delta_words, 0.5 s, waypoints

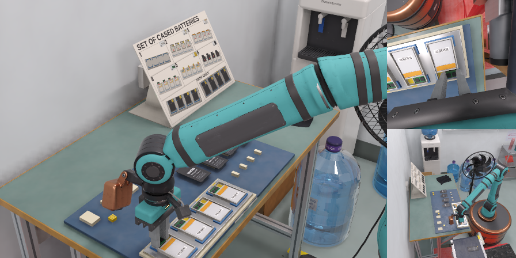R -76 814 826, 0 100 -1, -56 -1 -83, 22. Camera 863, 0 53 85, 100 0 0

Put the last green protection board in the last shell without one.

R away 1 cw 1 open 15
